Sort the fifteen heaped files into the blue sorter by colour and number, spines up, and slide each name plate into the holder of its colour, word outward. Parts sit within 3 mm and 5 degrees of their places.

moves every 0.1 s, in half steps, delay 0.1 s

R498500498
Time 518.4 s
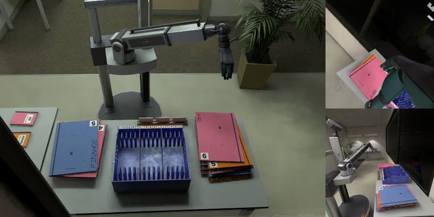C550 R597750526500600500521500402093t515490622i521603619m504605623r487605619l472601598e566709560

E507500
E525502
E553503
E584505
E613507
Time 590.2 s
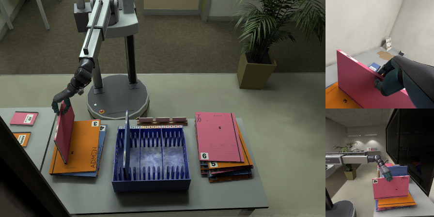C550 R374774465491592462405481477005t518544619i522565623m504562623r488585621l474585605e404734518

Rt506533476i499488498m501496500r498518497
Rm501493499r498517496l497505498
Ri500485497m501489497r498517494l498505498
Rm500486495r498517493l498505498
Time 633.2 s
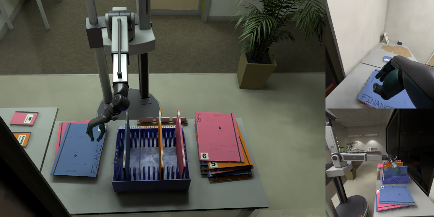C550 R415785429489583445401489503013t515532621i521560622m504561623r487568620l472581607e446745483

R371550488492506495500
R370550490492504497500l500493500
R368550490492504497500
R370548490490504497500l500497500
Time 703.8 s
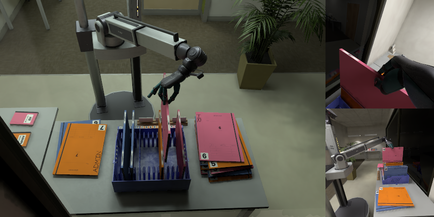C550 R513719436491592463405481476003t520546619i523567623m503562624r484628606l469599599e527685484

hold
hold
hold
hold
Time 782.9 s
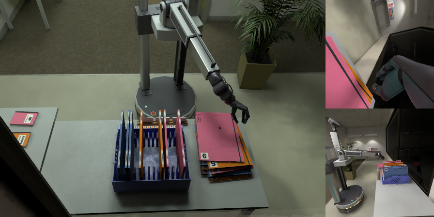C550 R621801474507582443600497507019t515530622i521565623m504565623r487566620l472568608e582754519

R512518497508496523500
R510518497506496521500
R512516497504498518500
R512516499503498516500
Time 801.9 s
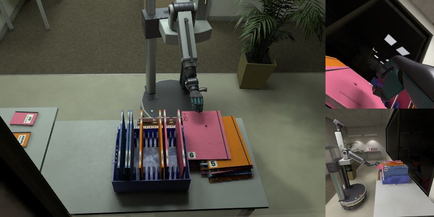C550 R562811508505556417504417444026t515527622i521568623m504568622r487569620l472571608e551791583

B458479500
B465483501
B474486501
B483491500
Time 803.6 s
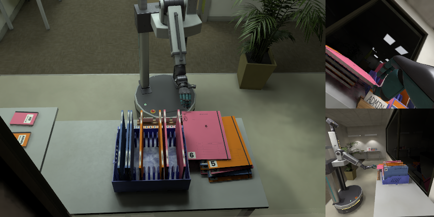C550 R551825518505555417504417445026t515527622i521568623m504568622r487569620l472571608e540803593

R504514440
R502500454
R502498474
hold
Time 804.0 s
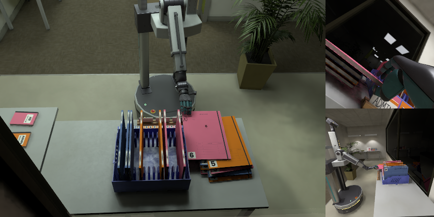C550 R551826509505556417504417444026t515527622i521568623m504568622r487569620l472571608e541805584

hold
R498500498
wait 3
Rt502516499i501495500m500494501r499495501l501502500
Rt503519496i501492499m500492499
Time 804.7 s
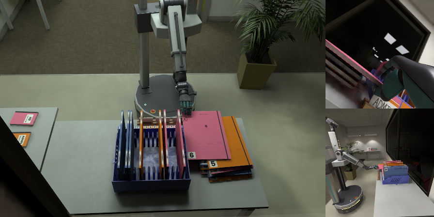C550 R551826509505556417504417444025t515528622i521568623m504568622r487569620l472571608e541805584

Rt503521495i501491498m500491498r500494500l501503500
Rt504524490i500489497m500490496r501493499l500503500
Rt503524490i499488497m500489496r501494499l500503500
Ri499489497m501488495r500494499
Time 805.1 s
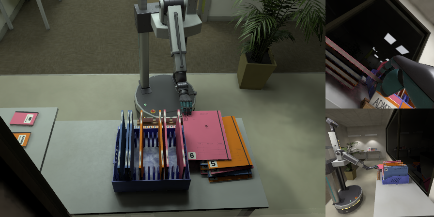C550 R551826509505555417504417445009t517538622i522563622m503563623r487562620l473575608e541805584

Rm501489495r501492498
Rr501491497
R500500498502500498500r501490497
Rm500491496r501489496
hold
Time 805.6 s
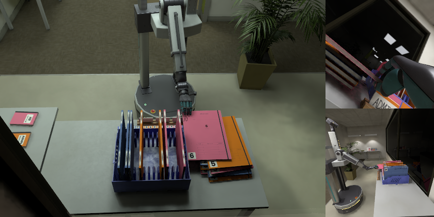C550 R551826509505555417504417445008t517538622i522562622m504561622r487559620l473576608e541806584

hold
R500476500497498514500
R504448500491494531500
R508434501484486541500
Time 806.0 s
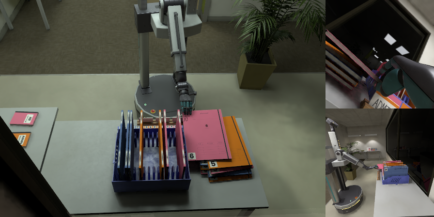C550 R551823509502554416510416447007t518538622i522561622m503560621r487557619l473576608e540802584

R510434501478478542500
R512436501474472540500i499489497m501494497r499508502
R516440502474466538500t499520491m501494497r499511503
R518444502478460536500t497518492i499486496m501493497
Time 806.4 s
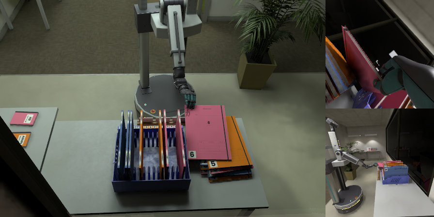C550 R554809509502540409543417464004t521542621i522565623m504557620r488555618l473576607e534795583

R520446500483454534500t496517492i499485495r500502501
R524446498487452533500m500493496r500497500
R528448499493450531500i499486496m500494497
R534448499503452532500
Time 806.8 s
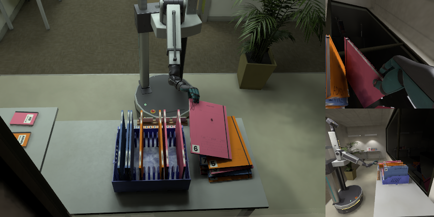C550 R560797509522532408570429492003t520541622i522563622m503556619r487560620l473576607e525784575

R538448498511454535500
R545448496518460538500
R553450497524466541500
R560450498528474545500
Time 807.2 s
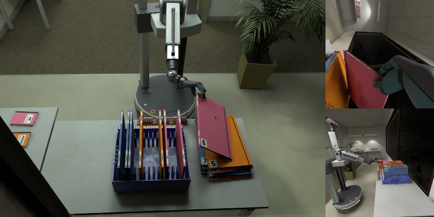C550 R569787509538549421586449510003t520541622i522563622m503555619r487559620l473576607e526762565

R565454496530482547500
R573458495532488547500
R583464496532492547500
R593470497527496551500
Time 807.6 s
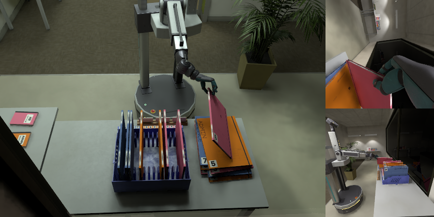C550 R584779509526575439597478514003t520541622i521562622m503555619r487559620l473576607e544739555

R597476499523498550500
R589484498516500546500
R572490499508500537500
R542494500504500520500
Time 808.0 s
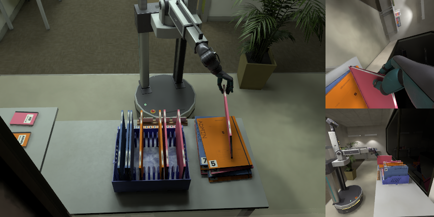C550 R602775509498587451599510514003t520540622i521562622m503556619r487559620l473576607e570726549

R514498499
R500500500500500500500
hold
hold
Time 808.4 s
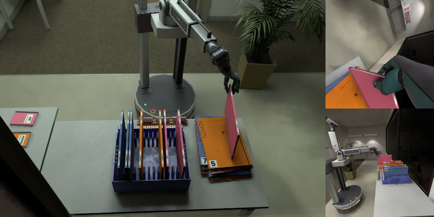C550 R605775509492587452598516514003t519540622i522562622m503556619r487559620l473576607e574725549

hold
hold
R496498500
R496498502
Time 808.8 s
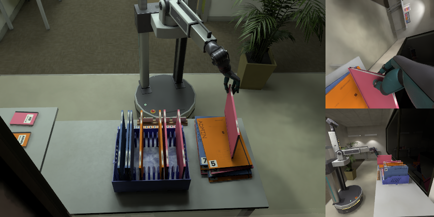C550 R605775509492587452598516514003t519540622i522562622m503556619r487559620l473576607e574725549

R496500502502500500500
hold
R498498498
hold
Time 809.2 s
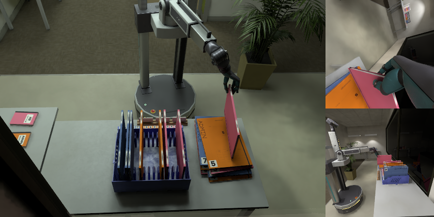C550 R605775509492588452598516514003t519540622i522562622m503556619r487559620l473576607e573725549

R498500500500500500500t498510496i500494498m500497499
R498500500t499500500i500499500m500500499
Rt500499500i500501500m500501500r500501500l500501500
Ri500501500
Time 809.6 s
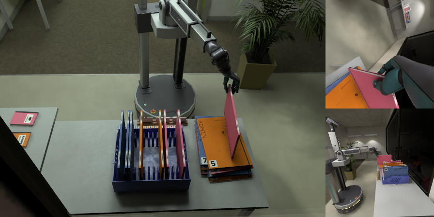C550 R605775510492588452598516514006t520538623i522563622m503557619r487559620l473576607e573725549

Rt500500499i500501500m500501500r500502500l500502500
Rt500500499i500502500m500501500r500502500l500502500
Rt500498499i500503500m500503500r500504500l500503499
Rt500497500r500503500l500502500
Rt499498500i500501500l501500500
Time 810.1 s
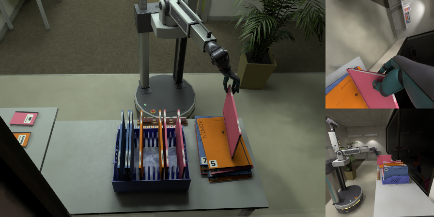C550 R605775509492588452598516514011t520537622i522566622m503560619r487563620l472579607e573725549

Rt498495501i500501501m500503502r500503500l500498500
R498496482500500498500t498496500m500502502l500497500
R497492451503502494500t498495500i499500500l500497500
R495486423505502490500t498497500i499499500l500498501
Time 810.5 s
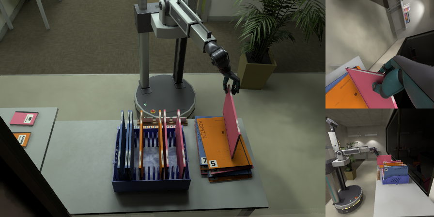C550 R605774505493588453598515513018t518532622i522567623m503563621r487565620l472576607e573724545

R495484407505502488500i500498500m501501501l500497501
R493482401503502488500i500498500
R495482401503502488500t499500500r500500499l500497500
R495482407503502488500
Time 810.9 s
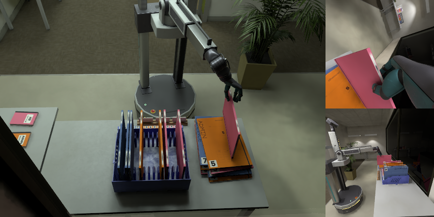C550 R604771486500590456599506512019t516530622i521564623m504564622r487566620l472573608e570723524

R496484417503502488500m500501500l500498500
R494488441503500492500t499500500l500497500
R497494472500500496500l500497500
Ri500501500l500496500
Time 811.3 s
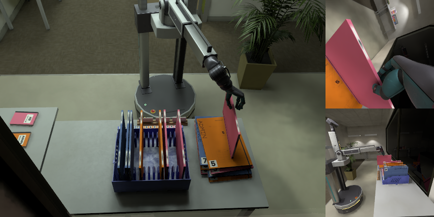C550 R604768473505591458599500512019t516530622i521564623m504564622r487566619l472570608e568722511

Rl500498500
hold
hold
Rt500507500i500493499m500496501r500508500l501506500
Rt505528491r501514501
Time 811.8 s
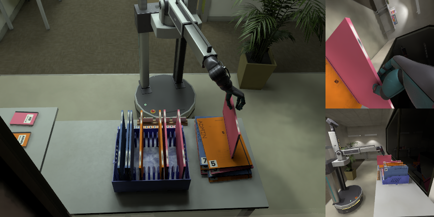C550 R604768473505591458599500512019t515530622i521565623m504564622r487566619l472568608e568722511

Ri500493499r501517502l501506500
Rt504524489i500494499r500517501l500504500
Rt506531479i500488497m500497499r499517499
Rt507535474m501495498r498517498
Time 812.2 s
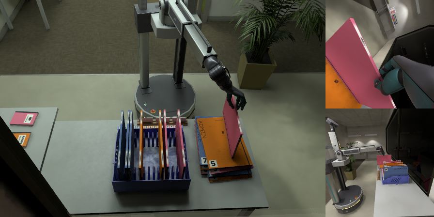C550 R604768473505591458599500512005t517543620i521564623m504562624r488586621l473575608e568722511

Rt507533475i499487497m501493497r498517497
Rt506530477i499483496m501489495r498517495
Rt505529479m500485494r499517494
Rr499516493
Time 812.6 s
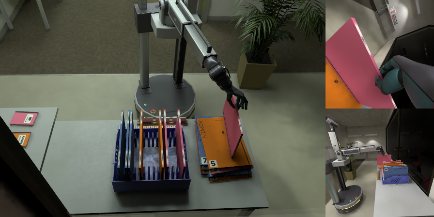C550 R604768473505591458599500512003t519547618i522567623m504564624r485607617l473576607e567722511

Ri498482496r499516492
hold
R498496500
R492470501
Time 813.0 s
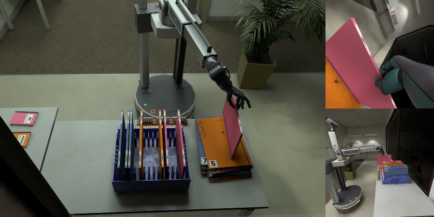C550 R604768473505591458599500512003t519546619i522566623m503563624r484625608l473576607e568722511

R480440502
R449416507500498500500
R423404511500496502500
R408402513500494502500
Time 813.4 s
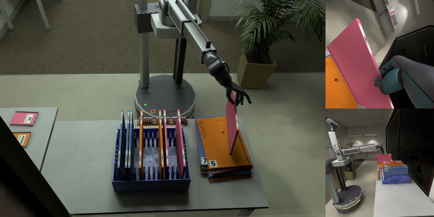C550 R597756474505591458599501513003t520546619i522566623m503562623r484625608l473576607e560708513

R404402513500494502500
R404402513502494502500
R404404513502494504500
R400408512
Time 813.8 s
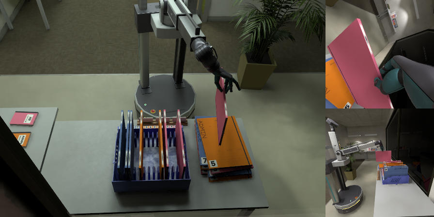C550 R578736477505591458598502517003t520546619i522566623m503562623r484625608l473576607e543690514

R394416512500494502500
R384432513500494502500
R376452516500494504500
R370472518500492504500
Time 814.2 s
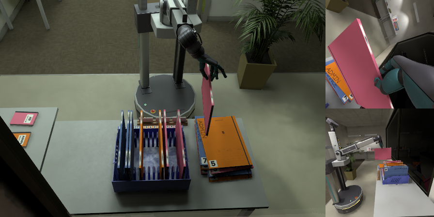C550 R555720480505591458598504521003t520546619i522566623m503562623r484625608l473576607e523678516

R368488515502492504500
R366496515502492504500
R368498515502494504500
R386498515500494504500
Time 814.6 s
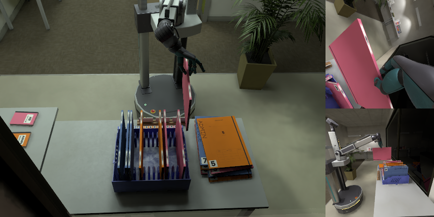C550 R527718484506591458596506527003t520546619i522566623m503562623r484625608l473576607e499676518

R412498512
R451500505500498502500
R482500502502498502500
R498498500
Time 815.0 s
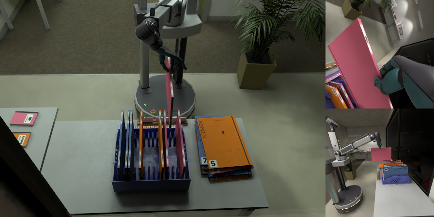C550 R512718486506591458595508529003t520546619i522566623m503562623r484625608l473576607e489676519

hold
hold
hold
R502498500
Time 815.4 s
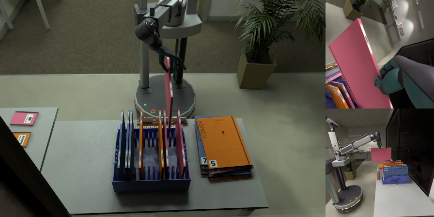C550 R512718486505591459595508530003t520546619i522566623m503561623r484625608l473576607e489675519

hold
R502498500
hold
hold
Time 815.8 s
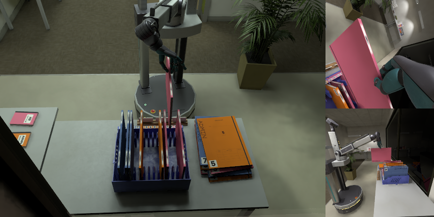C550 R512718486505591459595508530003t520546619i522566623m503561623r484625608l473576607e490675519

hold
B503499500
B512498500
B524496500
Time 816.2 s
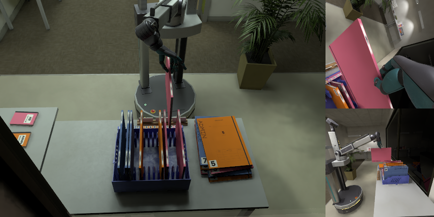C550 R512717486505591459595508530003t520546619i522566623m503561623r484625608l473576607e490675517

B536494500
B546492500
B553491500
B557490500
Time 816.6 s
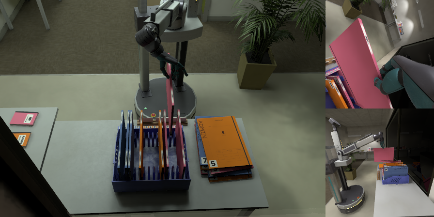C550 R514717469505591459595508530003t520546619i522566623m503561623r484625608l473576607e491675498

B557490500
B554491500
B547493500
B538494500
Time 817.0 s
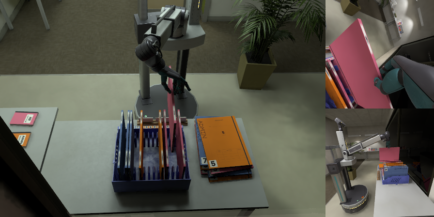C550 R515718445505591459595508530003t520546619i522566623m503561623r484625608l473576607e492675476

B526496500
B513498500
hold
hold
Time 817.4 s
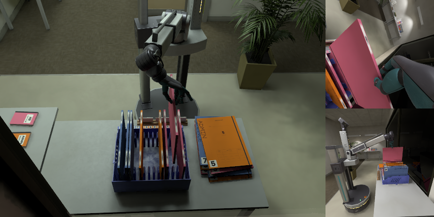C550 R516718436505591459595508530003t520546619i522566623m503561623r484625608l473576607e493675469

hold
hold
hold
hold
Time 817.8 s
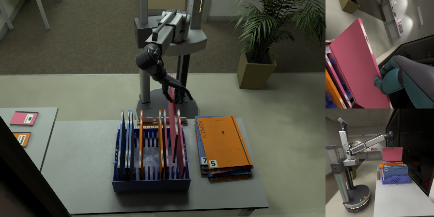C550 R516718436505591459595508530003t521546619i522566623m503561623r484625608l473576607e493675469

hold
R510498505496500502500
R515498508494500503500
R514498505494500501500
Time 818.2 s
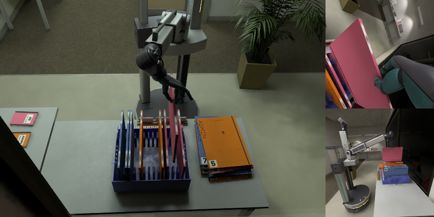C550 R517718437504590457595509529003t520546619i522566623m503561623r484625608l473576607e495675471

R506502501
R500530500
R498560502
R498584502
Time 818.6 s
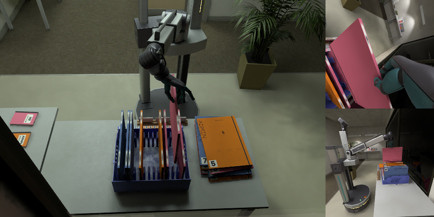C550 R518722438504590456595510529003t521546619i522566623m503561623r484625608l473576607e495681472

R498592502
R498594502
R496592502
R498580502
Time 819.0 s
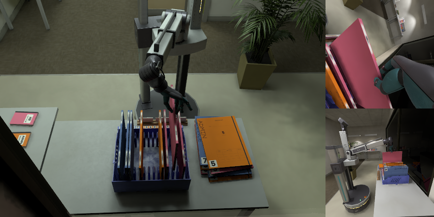C550 R517742438504590456595510529003t521546619i522566623m503561623r484625608l473576607e495699473

R498568500
R500554498
R499544492
R501538486
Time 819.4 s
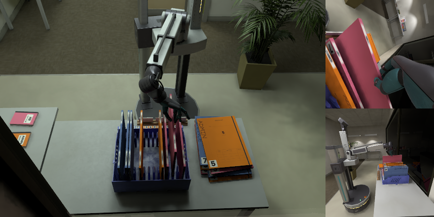C550 R517756438504590456595510529003t521546619i522566623m503561623r484625608l473576607e495710472

R502540484
R501544488
R501550494
R500558502
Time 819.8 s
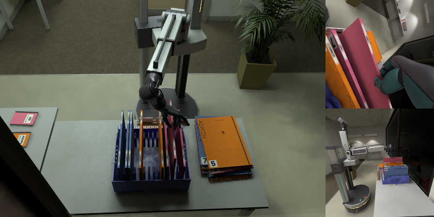C550 R517765435504590456595510529003t521546619i522566623m503561623r484625608l473576607e495718470

R499562506
R499554508
R499540506
R500526504
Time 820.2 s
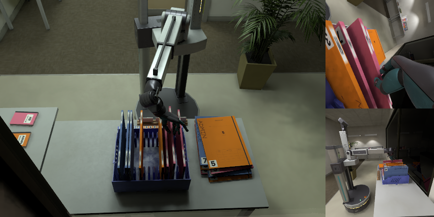C550 R517778436504590456595510529003t521546619i522566623m503561623r484625608l473576607e495728471

R500514500
R500506500
hold
hold
